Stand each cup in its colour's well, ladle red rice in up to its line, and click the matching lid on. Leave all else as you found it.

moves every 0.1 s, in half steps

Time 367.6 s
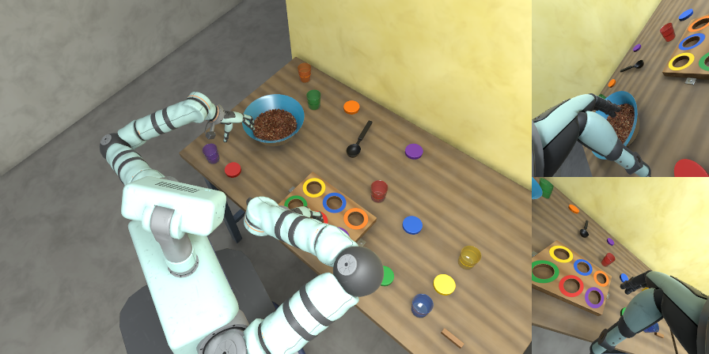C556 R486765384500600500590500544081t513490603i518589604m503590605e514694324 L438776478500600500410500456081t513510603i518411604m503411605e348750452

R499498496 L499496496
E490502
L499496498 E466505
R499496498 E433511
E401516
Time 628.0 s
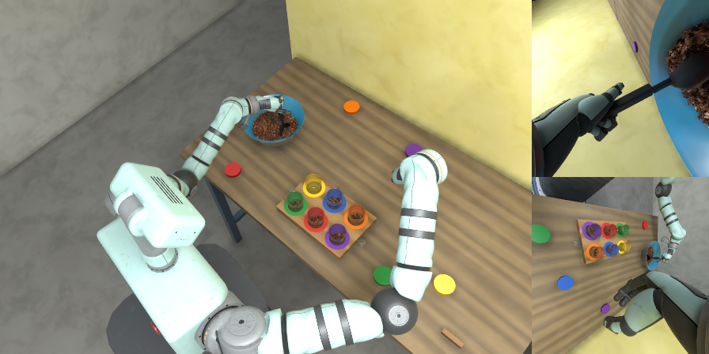C556 R560737396560577524426542552026t513520604i517559605m504559605e531723313 L474781519543546578410527533000t555420567i519466551m504465546e391787439

L500458497493500489500
L501448496501500498500e514488512
L492442504502500501500e510484516
L477442515497500497500
L468452523487500484500
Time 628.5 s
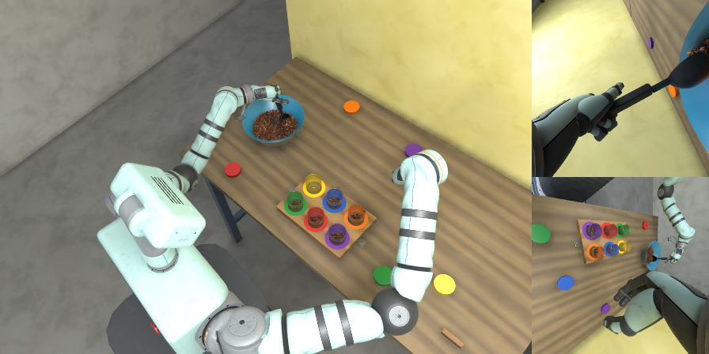C556 R560738396560577524426541552026t513520604i517559605m504559605e531723313 L472768520545546576411532533000t555420566i519466551m504465546e392783443

L462468523478502474500
L469486503473510470500
L482500475472518471500
L502508442475526474500
L518514413478532479500e502526470
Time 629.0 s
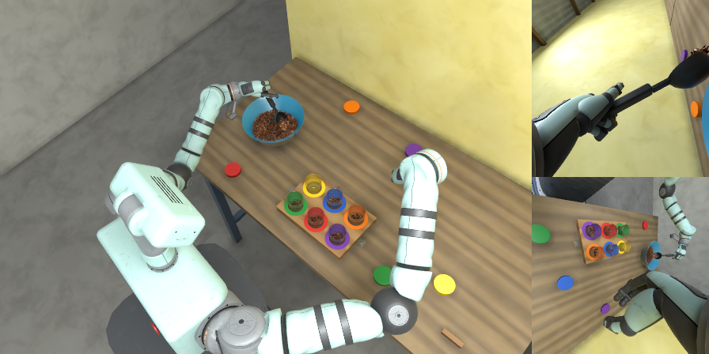C556 R560737396560576524426542552026t513520604i517559605m504559605e531723313 L467766516565549558427561531000t555420566i519466551m504465546e387785443

L531514393485538487500e506526468
L540510383492540494500
L546510377497540497500
L547508372498540499500
L546506369500540500500
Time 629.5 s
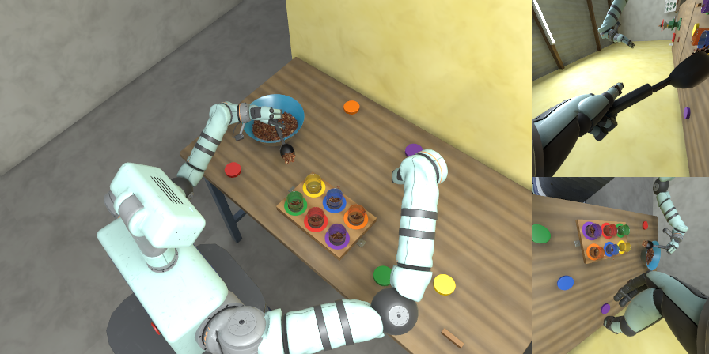C556 R560737396560577524426542552026t513520604i517559605m504559605e531723313 L479770484583548527445568549000t555420566i519466551m504465546e387791434

L546506369503538500500e520514473
L540504380512532502500e520512475
L532500396520526504500e516506484
L521494419532516506500e509502492
L510488438540506508500e505500497
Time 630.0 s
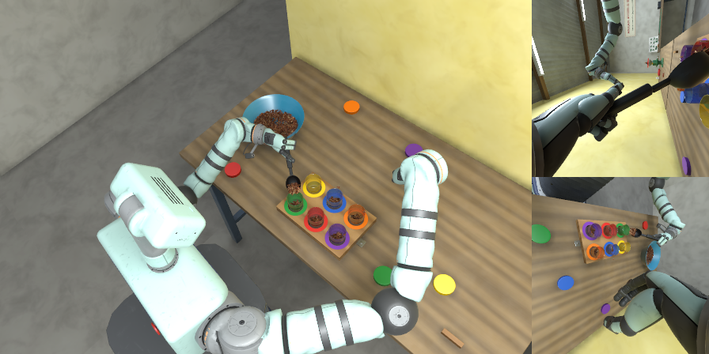C556 R560737396560577524426542552026t513520604i517559605m504559605e531723313 L488771455587548513458557570000t555420566i519466551m504465546e390794428

L504484449543502507500e503500500
L504480454542502506500e506498502
L504480454540502505500
L504482454540500505500
L504486454540500505500
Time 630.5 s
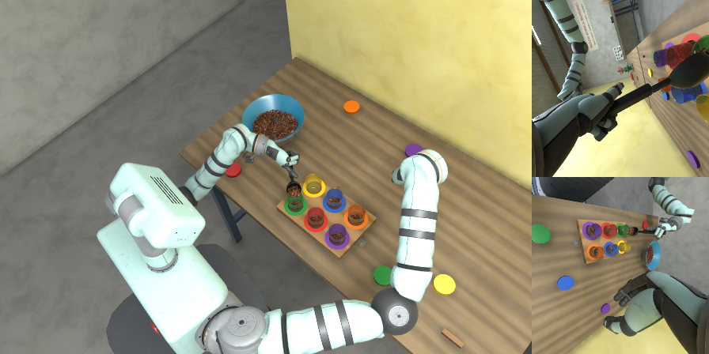C556 R560737396560577524426542552026t513520604i517559605m504559605e531723313 L490767442584544531456523587000t555420566i519466551m504465546e391794428

L504488454537502505500
L503490453537502505500
L503494453539500506500e519502490
L504498451540500505500
L505502450540502505500
